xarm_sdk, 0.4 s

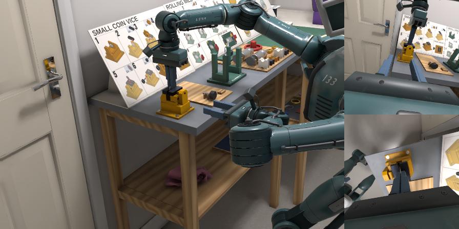R 563 -176 100, -1 1 -100, 85 -52 -1, 1. L 428 -46 74, 85 -53 1, -53 -85 -1, 46. Base. Camera 404 1112 621, 11 -89 -44, -99 -10 -6
right.set_servo_cartesian([563.0, -176.0, 100.4, -179.5, -0.1, 58.4])
right.set_gripper_position(7)
left.set_servo_cartesian([428.3, -45.8, 73.8, -47.5, -89.1, -164.3])
left.set_gripper_position(354)
base.move(0.0, 0.0, 0.0)

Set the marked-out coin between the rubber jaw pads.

right.set_servo_cartesian([563.0, -176.0, 96.7, -179.5, -0.1, 58.4])
right.set_gripper_position(2)
left.set_servo_cartesian([426.0, -49.1, 72.9, -47.0, -89.3, -164.5])
